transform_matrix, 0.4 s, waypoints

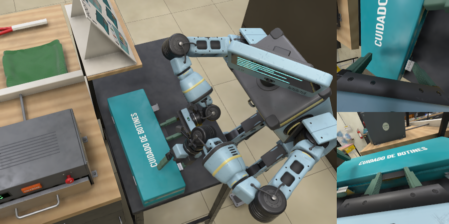R 533 -55 77, 97 -2 -24, -2 -100 0, 60. L 572 102 87, 53 -1 -85, -84 2 -53, 110. Base. Camera 843 583 1278, -25 -50 -83, -92 38 5
right matrix: 0.239 -0.019 0.971 0.533 -0.002 -1.000 -0.019 -0.055 0.971 0.002 -0.239 0.077; gripper: 0.060
left matrix: -0.025 -0.845 0.534 0.572 -1.000 0.024 -0.008 0.102 -0.006 -0.534 -0.845 0.087; gripper: 0.110
base: 0.000 0.000 0.000

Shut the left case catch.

right matrix: 0.251 -0.020 0.968 0.533 -0.005 -1.000 -0.019 -0.054 0.968 0.000 -0.251 0.074; gripper: 0.052
left matrix: -0.024 -0.862 0.507 0.579 -1.000 0.024 -0.006 0.103 -0.007 -0.507 -0.862 0.088
